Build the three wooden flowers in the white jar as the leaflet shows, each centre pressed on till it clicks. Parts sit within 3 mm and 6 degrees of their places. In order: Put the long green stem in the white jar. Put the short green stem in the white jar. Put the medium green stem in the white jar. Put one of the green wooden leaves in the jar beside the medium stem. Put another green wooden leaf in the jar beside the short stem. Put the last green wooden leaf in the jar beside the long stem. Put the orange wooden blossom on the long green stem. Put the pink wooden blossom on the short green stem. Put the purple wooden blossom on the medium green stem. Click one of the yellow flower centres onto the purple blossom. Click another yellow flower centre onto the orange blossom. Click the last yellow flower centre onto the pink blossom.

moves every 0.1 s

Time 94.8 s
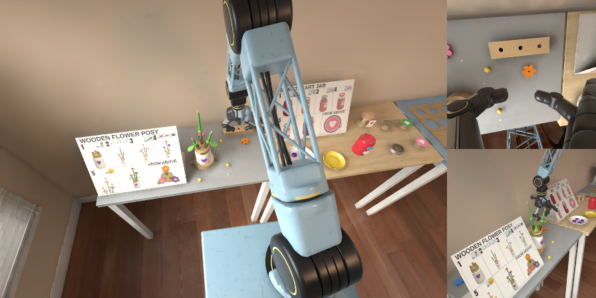C555 R523721430510599506599490497047t500464658i530623659m500534661r470624657e516555364

R519546507508517503500
R515540506507515503500
R511532505506512502500
R507523503505508501500
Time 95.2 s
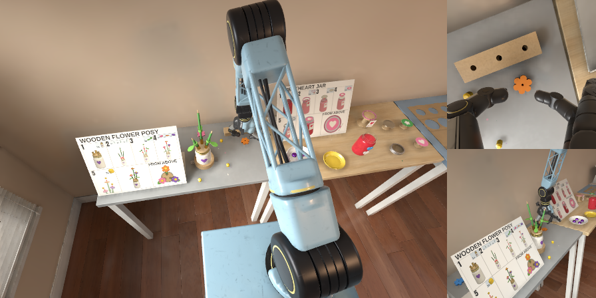C555 R530738434508599513596495473047t500464658i530623659m500534661r470624657e518567372

R504515501503504501500
R502507501502502501500
R501503501
R500501500500500500500
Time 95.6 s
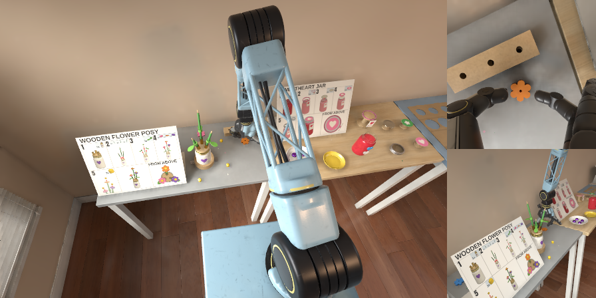C555 R531742434508598516595497468047t500464658i530623659m500534661r470624657e519570374

hold
hold
R500502499
R500505499
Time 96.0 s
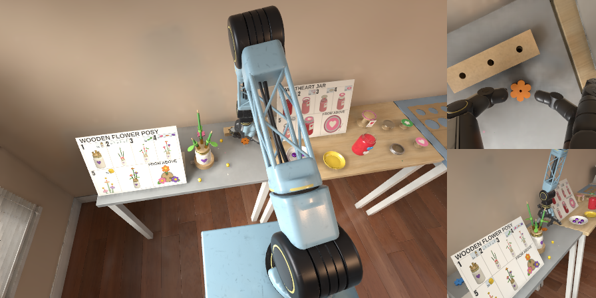C555 R531743434508598516595497469047t500464658i530623659m500534661r470624657e519571375

R500509498
R500511498
R500509499
R500506500
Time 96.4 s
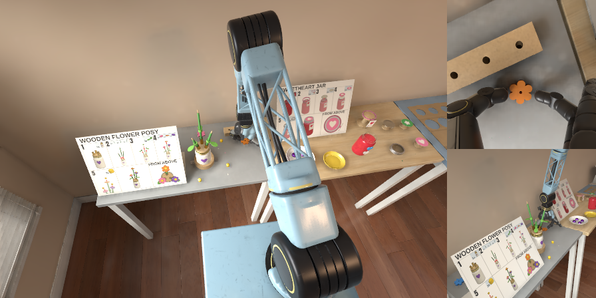C555 R531747433508598516595497469047t500464658i530623659m500534661r470624657e519574376

hold
hold
Ri500502498m500499499
Rt500504500m500496499
hold
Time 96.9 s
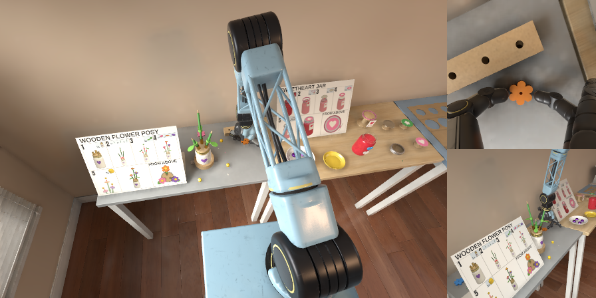C555 R531747433508598516595497469044t500465658i530623659m500532660r470624657e519574376

Ri500502498m500495500
Rt500504500m500495500
Rt500505500m500495500
Rm500495500
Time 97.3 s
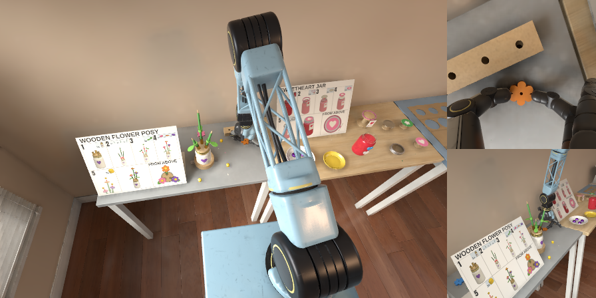C555 R531747433508598516595497469035t500469658i530622660m500528660r470624657e519574376

Rt500500499i500502498m500498499r500499501
Rt500501499i500499501m500496498r500494505
Ri500496503m500497498r500493506
Rt500503500i500495504m500496499r500492506
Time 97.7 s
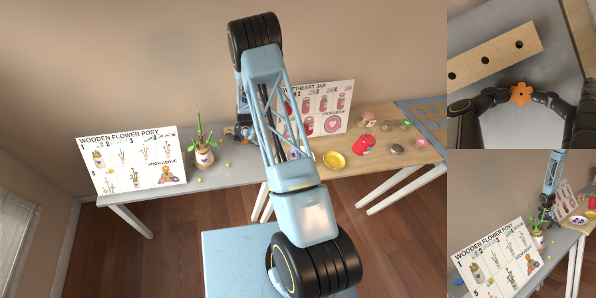C555 R531747433508598516595497469035t500469658i530619662m500527660r470620661e519574376

R500497500i500495504r500492506
R499494500t500503499i500493505m500495498r500492506
R498488500t500504498i500493505m500494498r500492505
R496481499499499500500t500503498i500494504m500495498r500492505
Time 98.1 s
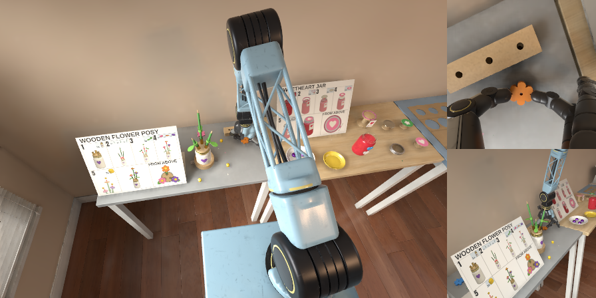C555 R530743433508598516595497469035t500469658i530611668m500527660r470610668e518572375

R492471499498497501500t500502499i500495503m500496499r500492505
R488464499497496501500e505472485
R485458498496496501500t500503499
R481454498496495501500i500496502m500495498r500497502
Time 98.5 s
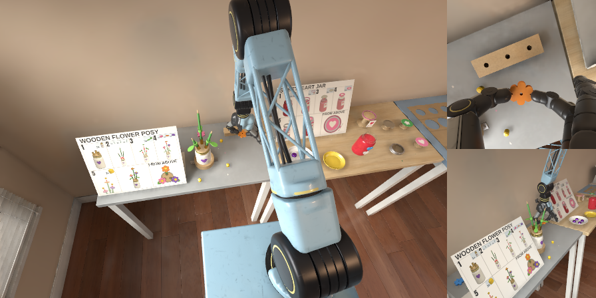C555 R525727433506599512597497475035t500469658i530607670m500527660r470604672e519561368

R477451498496494501500t500504498i500495503m500494497r500495503
R476450498496494501500i500494503m500493497r500493503
R476450497495494501500t500505498i500494503m500492497
R474451497495494502500i500495503m500491497r500495502
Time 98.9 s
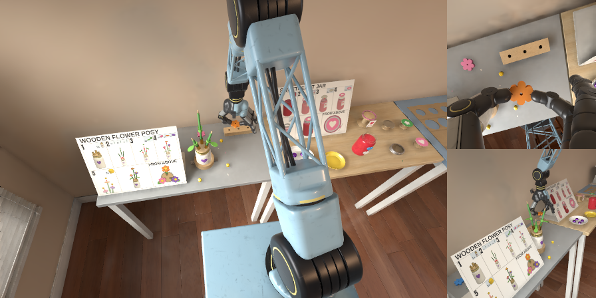C555 R514705431503600507599498484035t500469658i530600674m500527660r470597675e518547357

R472452497495494502500i500494503e504477479
R471452497495494501500t500506497m500490496e502480480
R470453496495493501500t500506498i500498501
R468455495495493501500i500498500
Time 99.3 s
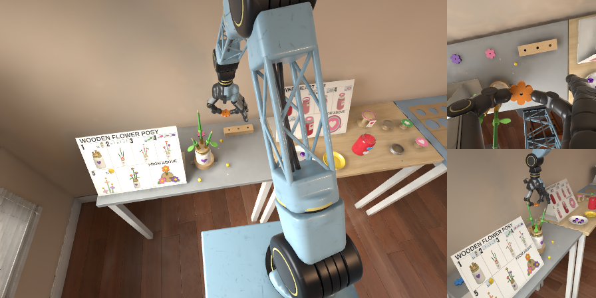C555 R501685429501600501600499494035t500469658i530596676m500527660r470595676e518538348

R466457493495493501500
R464460492495492500500
R462466490496491500500
R461474488496492500500
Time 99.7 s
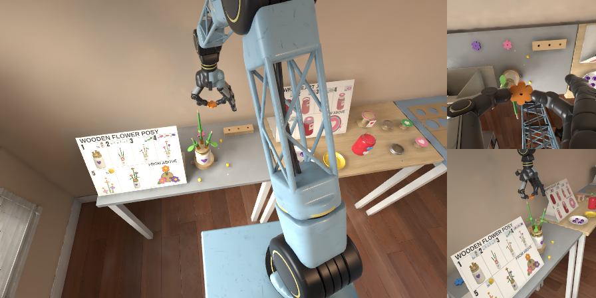C555 R486668425501600495600499506035t500469658i530594676m500527660r470595676e515533341

R464484486496492499500
R469492487496493499500
R478499489497495499500m500492497r500499501
R487503492499496499500t500504498i500501500m500495498
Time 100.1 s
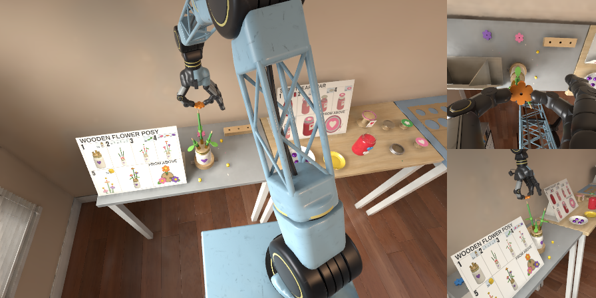C555 R475665420504600491599498514035t500469658i530594676m500527660r470595676e510533338

R493505495t500503498i500505498r500504499
R497504498t500503499i500507497r500506497
R500502499499500500500i500507497r500507496
Ri500506497r500505497
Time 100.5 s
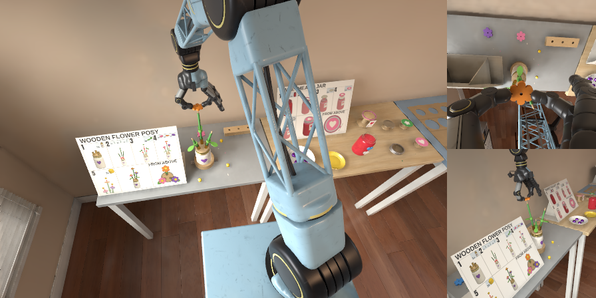C555 R473667419504599491599497516035t500469658i530600674m500527660r470600674e509533338

R500500500
Rr500503499
hold
R500501500497501500500
R500502499495501499500
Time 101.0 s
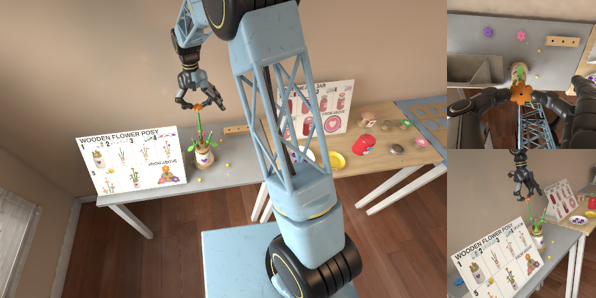C555 R472667419504599489599497516035t500469658i530604672m500527660r470605672e509534340

R500504500495500499500i500501499r500501499
R500503500
R500503499499501500500
R500504498
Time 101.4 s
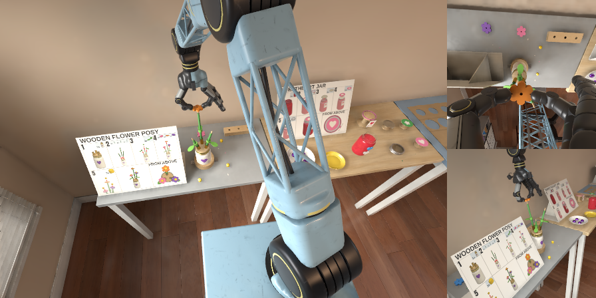C555 R472668419505599485599497515035t500469658i530605671m500527660r470605671e508536342

R500505498500500500500
R501505499
R501505499
R500505499
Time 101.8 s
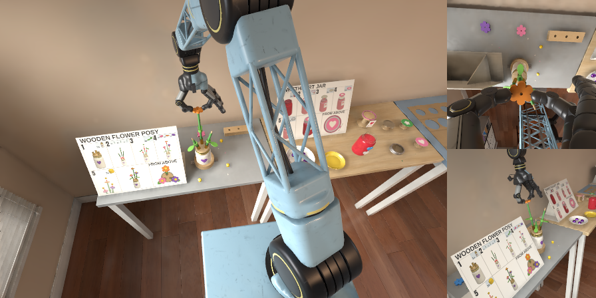C555 R473671418505599484599497515035t500469658i530605671m500527660r470606671e508537343

R500504498
R500504498
R501504499
R500504499
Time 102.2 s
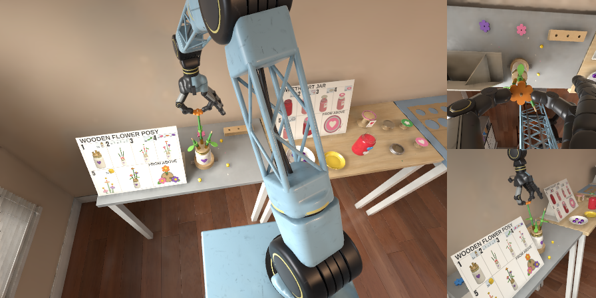C555 R473673417505599484599497515035t500469658i530605671m500527660r470606671e507537343

hold
R500500500t500504498i500500501r500499501
Ri500497502m500494498r500496502
Ri500495503r500495502
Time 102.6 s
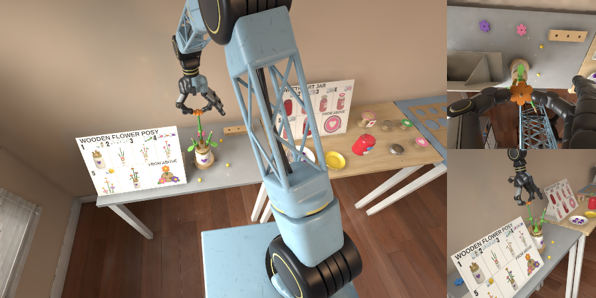C555 R472673417505599484599497515035t500469658i530605671m500527660r470605672e507537343

Rr500496502
Ri500496502r500496502
hold
Rt500503499m500495498r500498501
Rt500501499i500501500m500498499r500501500
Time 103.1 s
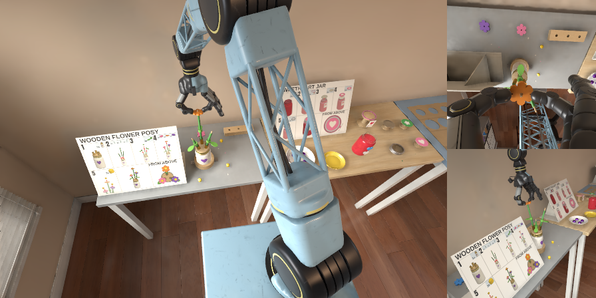C555 R472673417505599485599497515035t500469658i530599674m500527660r470599674e507538343

Rt500499500m500501500r500502499
Ri500501499
Rt500499500
Rt500498500m500502500
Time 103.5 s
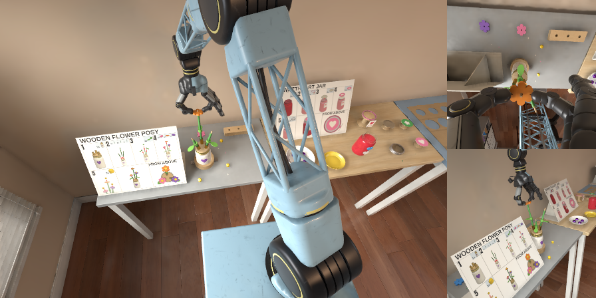C555 R472673417505599485599497515036t500469658i530600674m500528660r470601673e507537343

Rt500497500m500503500
Rt500495500i500511494m500506500r500511494
Ri500518489r500516490
Ri500519488r500516489
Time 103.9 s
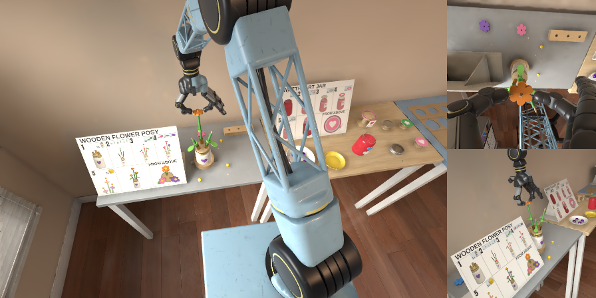C555 R472673417505599485599497515045t500465658i530609668m500533660r470610669e507538343

Ri500513490r500513490
R500497500i500508494r500509493
R500494501i500504496r500506495
R500492504500501500500r500503497
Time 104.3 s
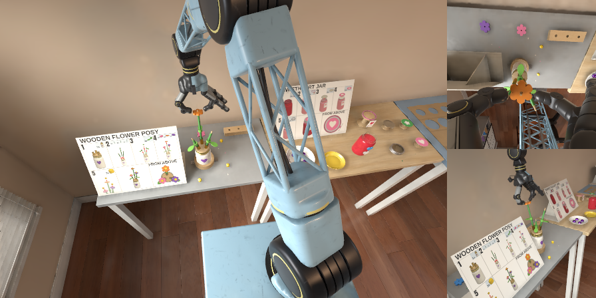C555 R472671418505599485599497515047t500464658i530623658m500534660r470623658e508537343

R501490508500504500500i500502499
R502494514501509500500
R504502520501514500500
R506515525502520499500
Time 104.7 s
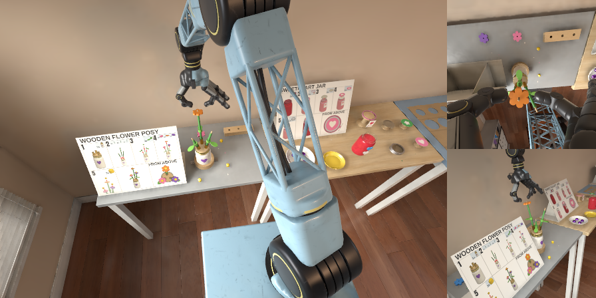C555 R474671425503599485600497498047t500464658i530625657m500534660r470624657e507539345

R508528527503524499500
R510539525503525499500
R511547522503525498500
R510553519504523497500
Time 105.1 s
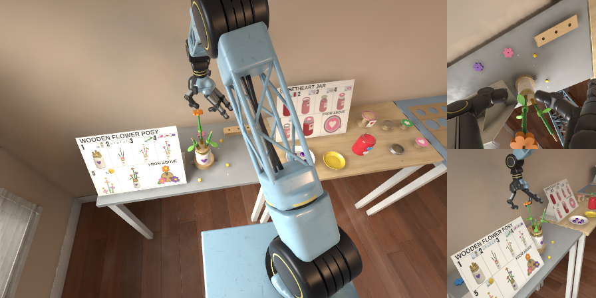C555 R477689435501599488592494461047t500464658i530625657m500534660r470624657e503550354

R507556516506520497500
R502557514507517496500
R498557513507515494500
R492556511509513493500
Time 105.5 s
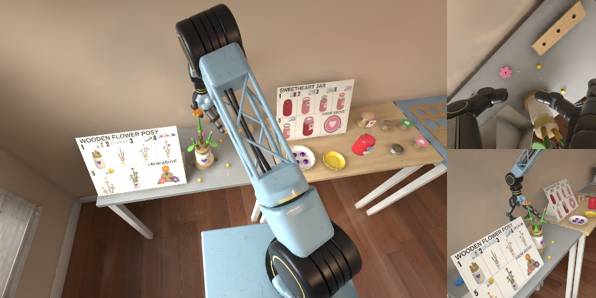C555 R478714442506600495578492438047t500464658i530625657m500534660r470624657e493565361

R486555509510510492500
R483550507511508491500e455542494
R480545505512507491500
R481536503511505492500
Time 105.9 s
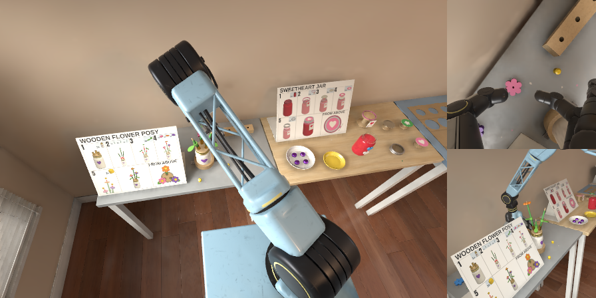C555 R471735445519598508569493428047t500464658i530625657m500534660r470624657e475584360

R484527501510503493500e456535478
R489518501507502496500e464528479
R493510500505501498500
R498504501
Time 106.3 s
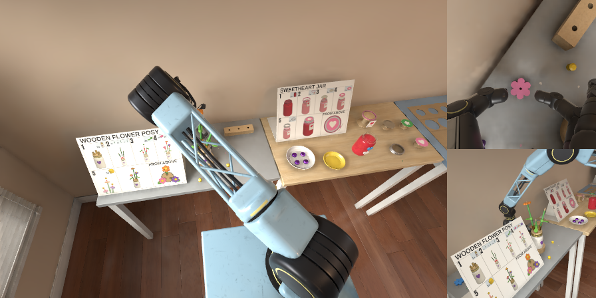C555 R468742446524596516566495425047t500464658i530625657m500534660r470624657e461596353

R500501500501500499500
hold
hold
R500502500e497503498
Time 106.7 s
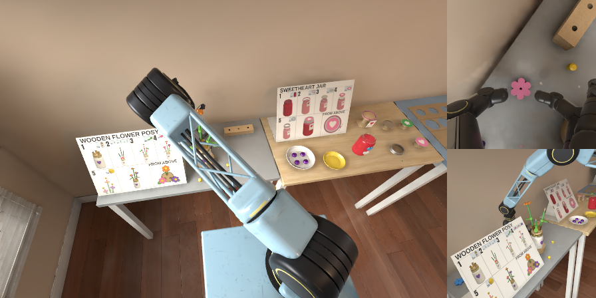C555 R468742446525595516566495425047t500464658i530625657m500534660r470624657e460597352

R501504500e495506497
R501507500e495508497
R502508500e495510498
R502509500500501500500
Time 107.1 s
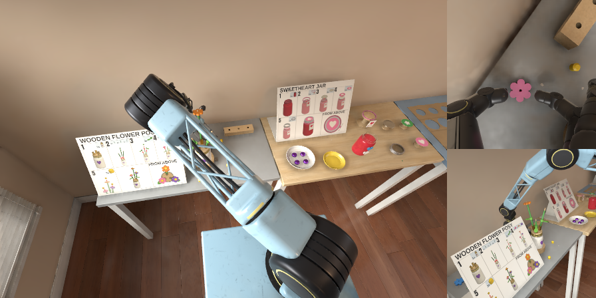C555 R468745446525596516566495425047t500464658i530625657m500534660r470624657e458600351

R501509500
R501507500
R501504500
hold
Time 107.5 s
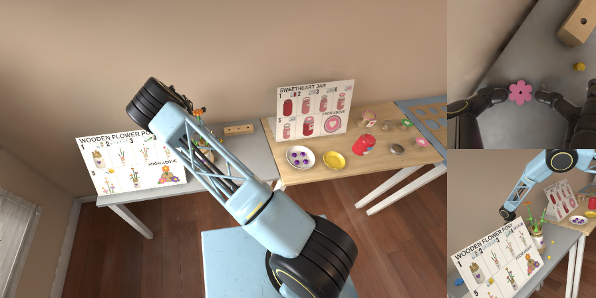C555 R468747446525595515565495424047t500464658i530625657m500534660r470624657e458603352

R500501500
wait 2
Rt500500501m500499500
Rt500504501m500496500
hold
Rt500503500m500495500
Rt500505500m500495500
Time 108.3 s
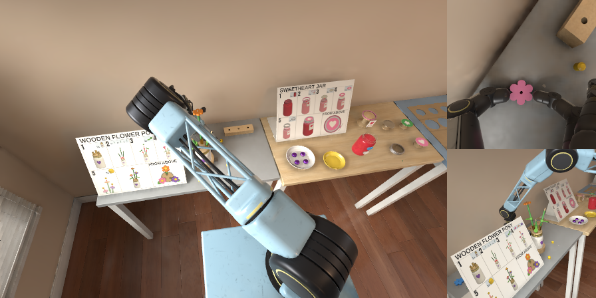C555 R468747447525595516565495424040t500467658i530625657m500530660r470624657e458603352

Rt500505500m500495500
Rt500501500m500499500
Rt500501499i500499501m500496498r500499501
R501500500t500501499i500494505m500494497r500496504
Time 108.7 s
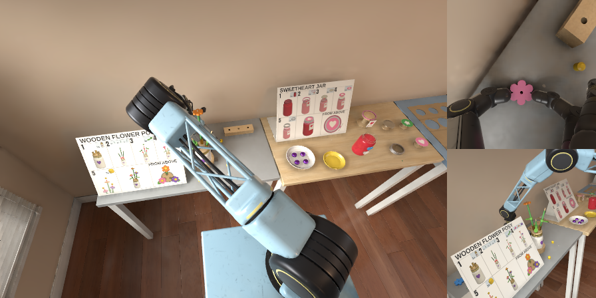C555 R468747446525595515565495424036t500469658i530624657m500528660r470624657e458603352

R500497500i500493506r500495505
R500493500t500503499i500492506r500493506
R502487500499499501500t500504499i500492506m500495499r500492506
R506479500498498501500i500492506r500493505
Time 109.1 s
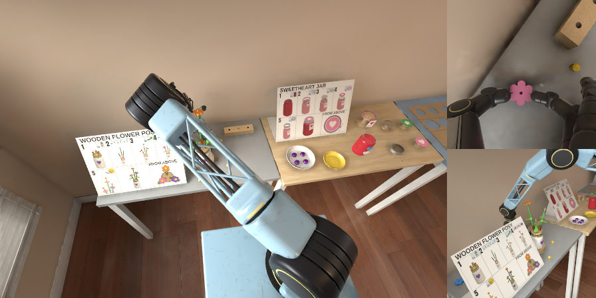C555 R469743446525596515566495425035t500469658i530614665m500527660r470615665e459600352

R510470500496497502500t500503499i500492505m500497499r500492506
R512463499494496504500i500492505m500496499r500492505
R517457498492495505500i500493504m500495498r500493505
R521453497492494505500t500504499i500492505m500494498r500494503
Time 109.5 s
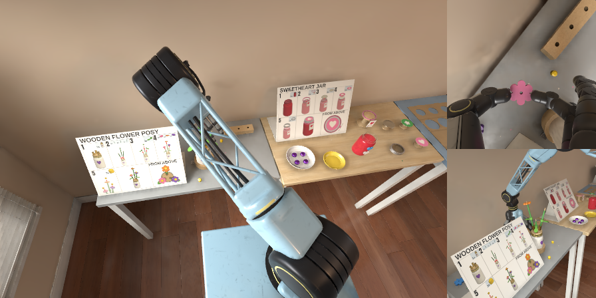C555 R475727445518598508572493430035t500469658i530605671m500527660r470607670e468585354

R521450495493493506500t500505498i500492505m500493497r500494504
R520448493493492506500i500492504m500492497
R520447489495492506500t500506498m500491497r500494503
R519447486497492506500r500497501
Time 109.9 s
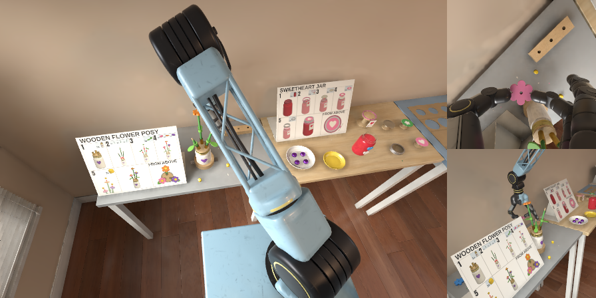C555 R483704441508600503580495440034t500469658i530596675m500527660r470600674e483563353

R517448482498491505500i500498501
R516450479500491504500r500497501
R512452476502490504500
R510454472503489503500m500491496r500495502
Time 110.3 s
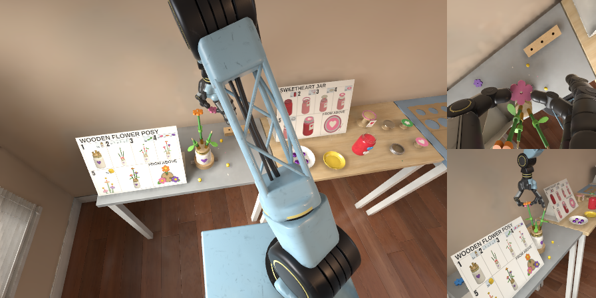C555 R489683432501600507588502453034t500469658i530595676m500527660r470597675e496542342

R507458468505489502500e518459457
R502463464507487500500e513461452
R494472459508485497500e510466450
R489481457509484495500e505473450
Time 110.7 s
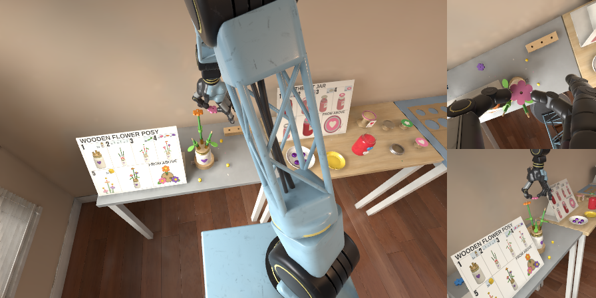C555 R488669416499598518596506473034t500469658i530595676m500527660r470595676e503525322

R484493461509485493500e495483457
R479503468508487492500e488492469
R477510473508488491500e484497477
R479513478507490491500t500505498i500499500m500492497e480502481
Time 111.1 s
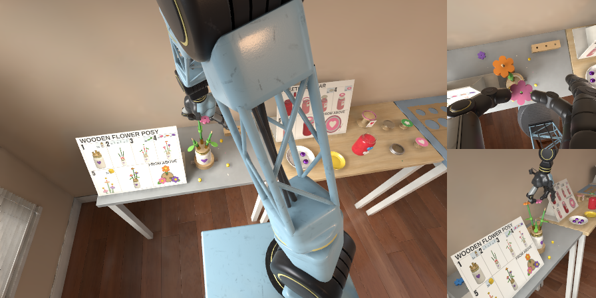C555 R480670402506595531600496494034t500469658i530595676m500527660r470594676e500520306

R480514481506491492500t500505497m500491496e474507485
R480516484505492492500m500492497
R479518486505492491500m500491496
R479519487505491491500
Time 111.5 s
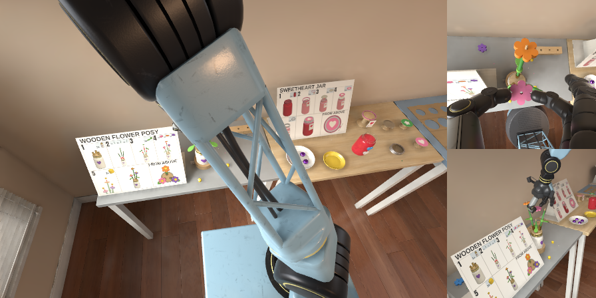C555 R472678395513591540598484506034t500469658i530594676m500527660r470594676e485524299

R479520488505492491500
R485519492504494492500
R489516495503495494500t500505498m500492497
R495510498502497497500t500503499m500495498
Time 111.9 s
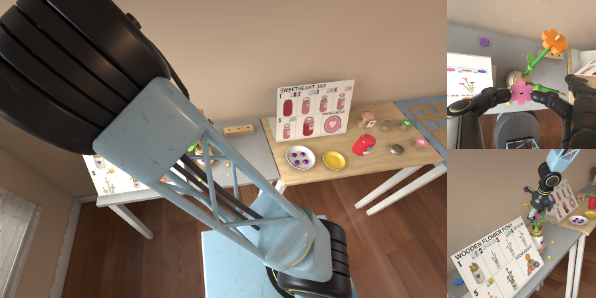C555 R466685392518587545595473514034t500469658i530594676m500527661r470594676e469534292

R499505499501499499500t500502499i500504498m500496498r500503499
R500503500i500507497r500506497
Ri500508496r500507496
R500500500i500506497r500507497
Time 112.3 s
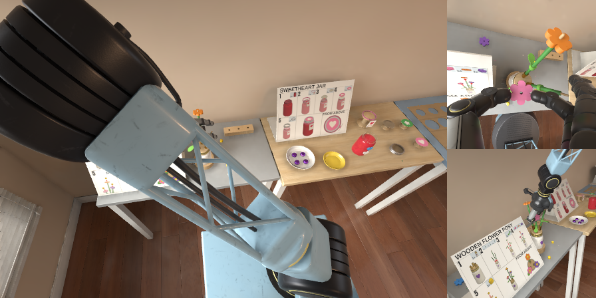C555 R466686393519587546595472514035t500469658i530601673m500527660r470600673e466536291

hold
Ri500503499r500503499
hold
R500501500
R501502500500501500500
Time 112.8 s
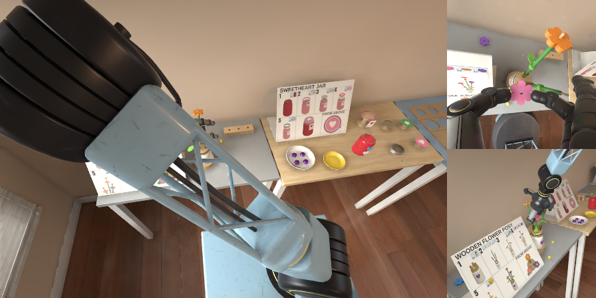C555 R465686392519587546595473514035t500469658i530605672m500527660r470604672e466536291

R501504500501502500500
R501504500
R501504500
R502504501
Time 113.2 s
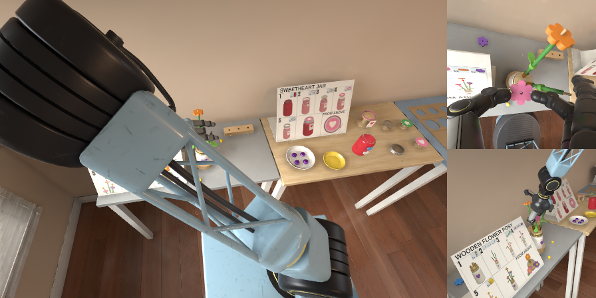C555 R466688393519587546595472512035t500469658i530605672m500527660r470604672e464537291

R502505501
R501505501
R501504501
R501504501
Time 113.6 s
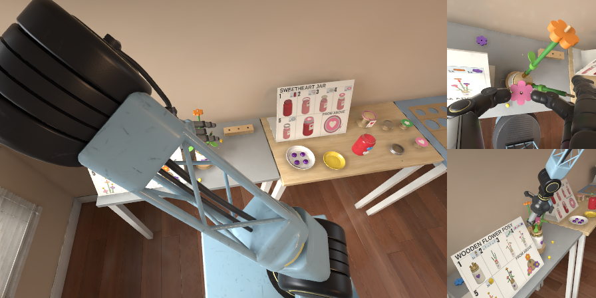C555 R466690393519587546595472512035t500469658i530605672m500527660r470604672e463539292

R501505501
R501505501
R502504501
R502504500
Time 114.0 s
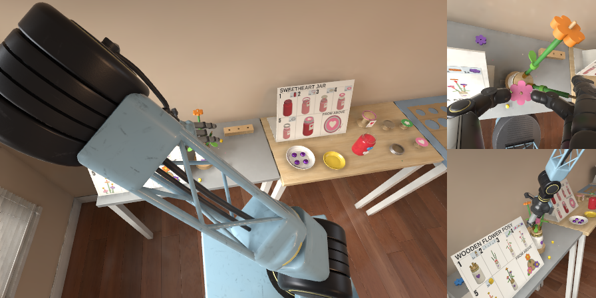C555 R467692393519587546595472512035t500469658i530605672m500527660r470604672e462540293

R501504500
hold
R500499500t500503499i500499500m500495499
Ri500498501r500499500
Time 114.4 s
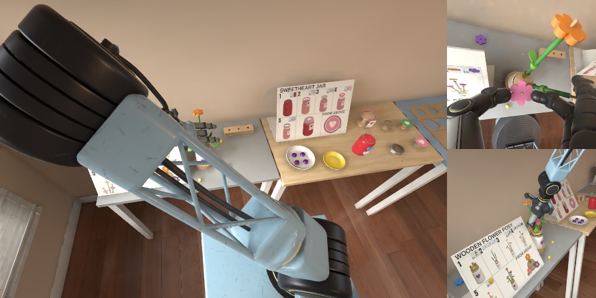C555 R467693393519587546595472512035t500469658i530604672m500527660r470604672e461541293

Ri500497501r500498501
Rr500497501
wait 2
Rt500501499m500498499
Rt500500499m500499500r500502500
Rt500499500m500501500
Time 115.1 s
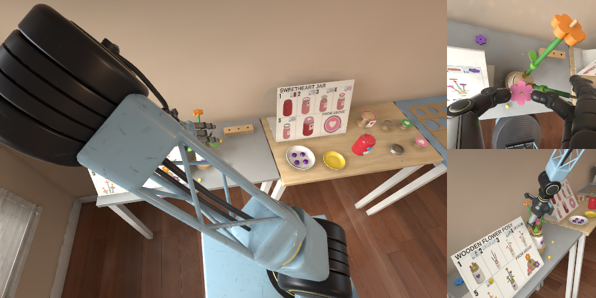C555 R467693393519587546595472512035t500469657i530601673m500527661r470602673e461541293

Rt500499500r500501500
Rt500498500m500502500
Rt500497500i500505498m500504500r500503498
Rt500494501i500513492m500506500r500512492
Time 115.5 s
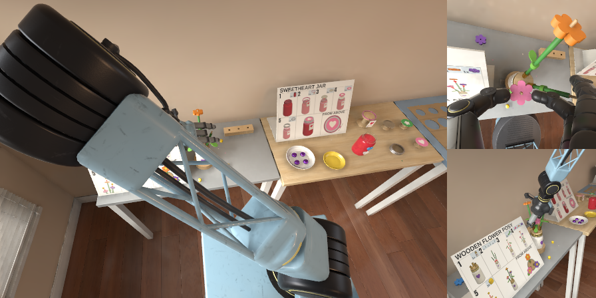C555 R467693393519587546595472512038t500468657i530602672m500529661r470603673e461541293

Rt500496501i500515490r500514491
Ri500515489r500514490
Ri500511492r500511491
R500499499i500507494r500506495
